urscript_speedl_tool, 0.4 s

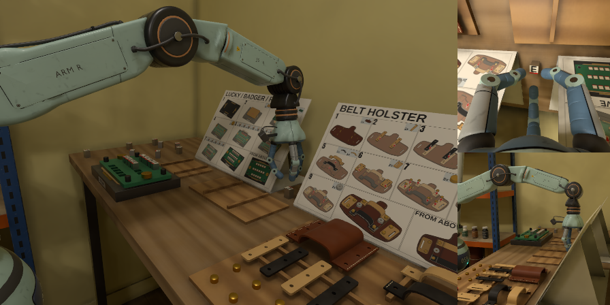R 174 268 746, 10 99 -13, -12 14 98, 30, tips 0 -24 147, 20 11 147, -20 11 147. Base. Camera 337, 1 27 96, 100 -3 0

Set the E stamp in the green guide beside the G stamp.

speedl(in_tool([0.004, -0.004, 0.062, -0.32, 0.20, 0.10]), a=5)
rq_move(219)
set_thumb([0.000, 0.015, 0.000])
set_index([-0.013, -0.007, 0.000])
set_middle([0.013, -0.007, 0.000])
set_base([0.000, 0.000, 0.000])
